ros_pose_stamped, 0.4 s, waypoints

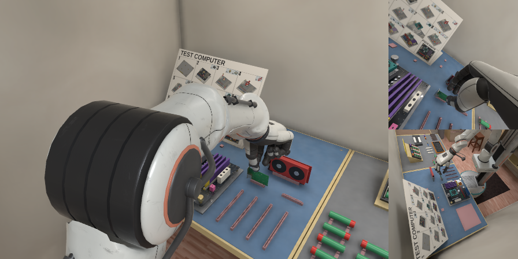R 676 315 100, 8 3 -100, 97 24 8, 14, tips 21 49 177, 34 84 178, 9 84 178, -14 57 94, -30 56 84. Base. Camera 136 -100 667, 49 67 -56, 79 -61 -4
pose: {position: {x: 0.6756, y: 0.3149, z: 0.1003}, orientation: {x: 0.616, y: 0.786, z: 0.036, w: 0.022}}
gripper: {position: 0.0135}
thumb: {thumb_x: 0.0213, thumb_y: 0.0490, thumb_z: 0.1766}
index: {index_x: 0.0340, index_y: 0.0838, index_z: 0.1778}
middle: {middle_x: 0.0088, middle_y: 0.0838, middle_z: 0.1777}
ring: {ring_x: -0.0143, ring_y: 0.0571, ring_z: 0.0936}
little: {little_x: -0.0302, little_y: 0.0555, little_z: 0.0843}
base: {forward: 0.0000, left: 0.0000, turn_left: 0.000}

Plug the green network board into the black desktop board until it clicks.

pose: {position: {x: 0.6921, y: 0.2998, z: 0.0980}, orientation: {x: 0.617, y: 0.785, z: 0.038, w: 0.026}}
gripper: {position: 0.0139}
thumb: {thumb_x: 0.0216, thumb_y: 0.0488, thumb_z: 0.1769}
index: {index_x: 0.0341, index_y: 0.0839, index_z: 0.1777}
middle: {middle_x: 0.0090, middle_y: 0.0842, middle_z: 0.1784}
ring: {ring_x: -0.0144, ring_y: 0.0574, ring_z: 0.0930}
little: {little_x: -0.0300, little_y: 0.0556, little_z: 0.0836}
